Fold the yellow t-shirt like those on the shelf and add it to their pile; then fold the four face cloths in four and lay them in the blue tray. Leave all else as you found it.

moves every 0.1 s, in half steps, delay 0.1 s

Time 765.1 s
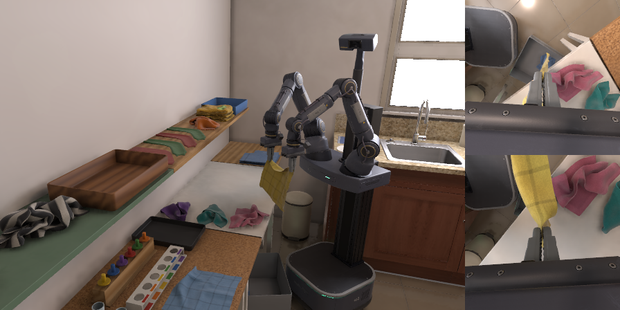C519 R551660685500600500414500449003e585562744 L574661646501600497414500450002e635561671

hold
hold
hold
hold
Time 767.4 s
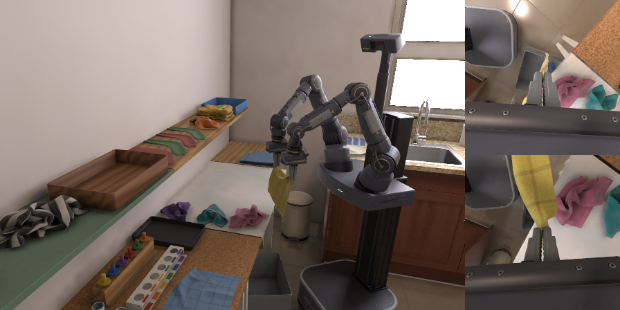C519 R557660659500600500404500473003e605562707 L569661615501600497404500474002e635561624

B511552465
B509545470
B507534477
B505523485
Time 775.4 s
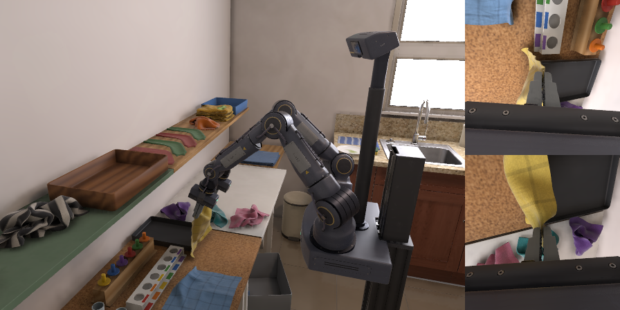C519 R478686609468594510410466526003e554577611 L465683566467594509410466526002e539575541

R545542487497500493500 L547542489499500492500
R547546487496500491500 L548548486499500492500
R547546487498500490500 L548548486496500491500
R545544487498500490500 L548546486496500491500e495514513
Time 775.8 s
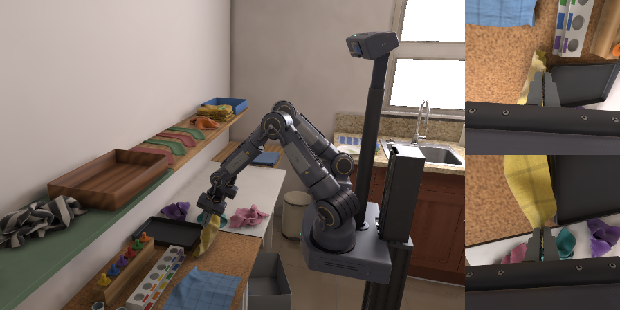C519 R487696607474596508408472527003e553579610 L475693563474596508408473527002e538576541

R547544487498500490500 L550548485496500491500e492514512
R547544487496500491500 L548546486498500490500e489514509
R547544487498500490500 L548546486498500490500
R545540487499500492500 L547544487499500492500
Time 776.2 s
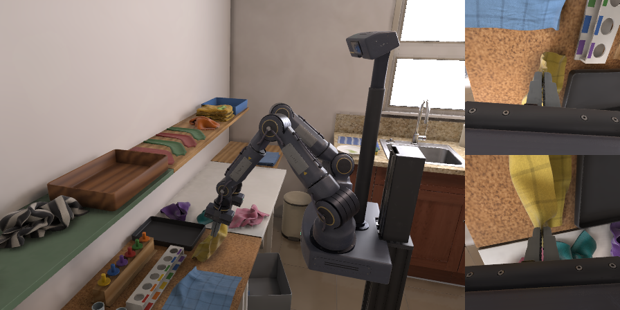C519 R496705604480598506406479527003e550581609 L484703561480598506406479527002e536579544

R544538486499500492500 L548542486499500492500
R545536487497500493500 L548540486497500493500
R545536487497500493500 L547538487497500493500
R545536487497500493500 L547538487497500493500
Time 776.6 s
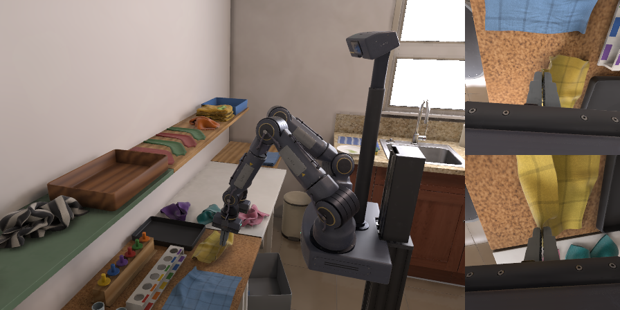C519 R505713602485599504405485528003e548584607 L494712558485599504405484527002e534582545

R544534486497500493500 L548540486499500492500
R542534486499500492500 L548540486499500492500
R545536487499500492500 L548540486499500492500
R545536487497500493500 L547540487499500492500
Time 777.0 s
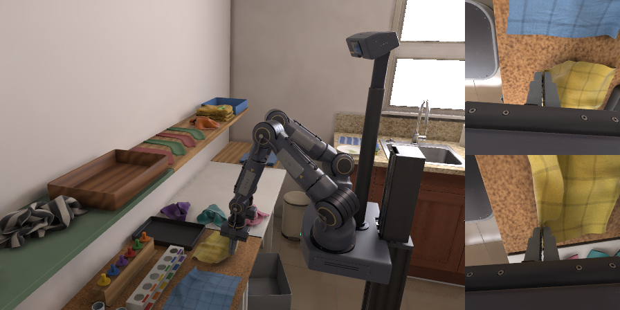C519 R513720599491600503404491528003e545588604 L503720555490599503404490528002e531586546

R541532489498500494500 L542536486497500493500
R527522493 L531524491
hold
hold
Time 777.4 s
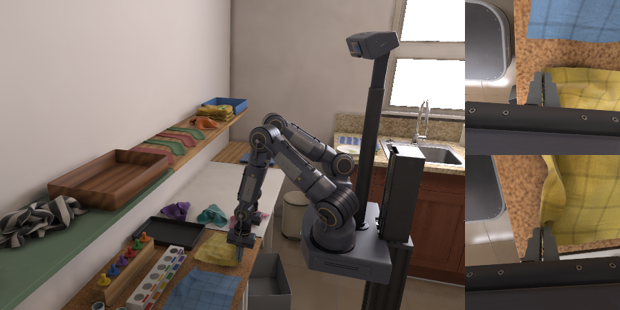C519 R518724598493600502404493528003e543590602 L508724554493600502404493528002e529589547

R502498499
hold
hold
hold
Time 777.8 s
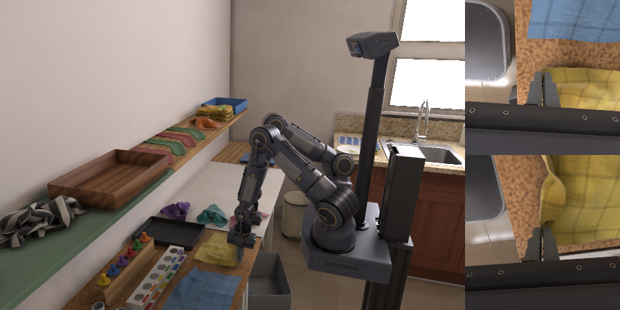C519 R518724598493600502404493528003e543590602 L508724554493600502404493528002e529589547

hold
L502500499
hold
R504504505 L506508498
R508510509 L508518494501500502500
R512514512501500502500 L512524493502500504500
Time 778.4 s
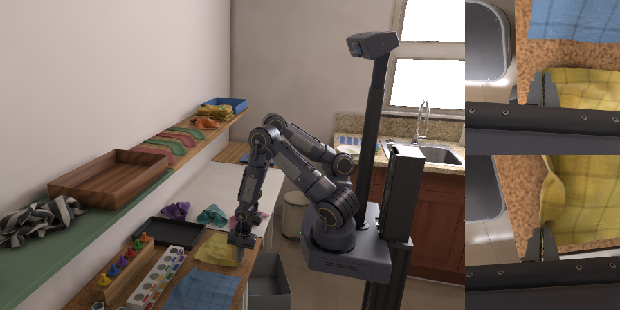C519 R518726599493600502404493528003e543591603 L509727553492600502404492528002e528591547

R511514511502500504500 L512526493
R511514511502500504500 L514526492502500504500
R511514511502500504500 L512526493
R508510509 L508518494
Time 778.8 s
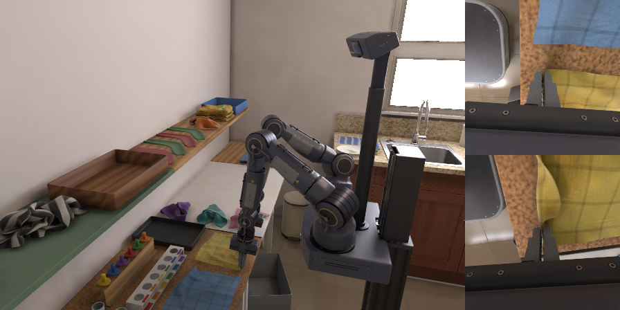C519 R520728601491600503404490528003e541593601 L511732552490599503404490527002e525595547

L506508498
hold
hold
hold
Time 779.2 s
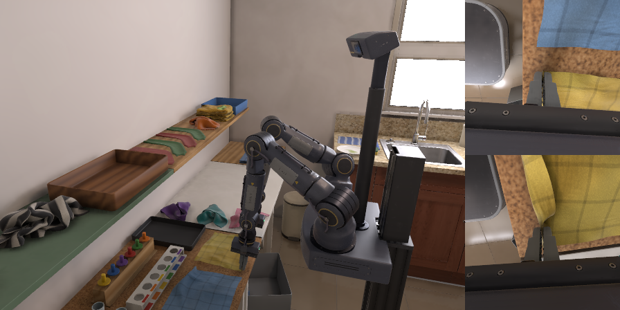C519 R521729602490599503404490528003e541594601 L511733551490599503404490527002e524596548

R502498499500500500507 L502500499500500500510
L502500499500500500508
hold
hold
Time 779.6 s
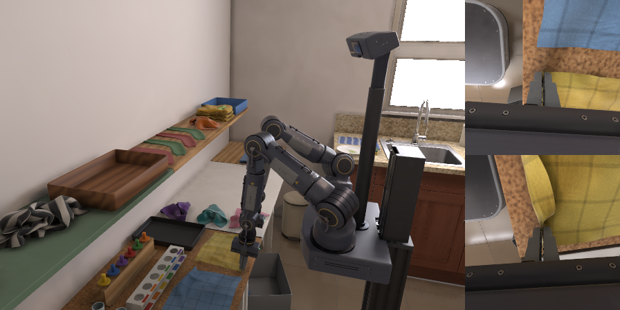C519 R521729602490599503404490528010e541594601 L511733551490599503404490527012e524596548

R502498499500500500510 L500500500500502500509
hold
hold
hold
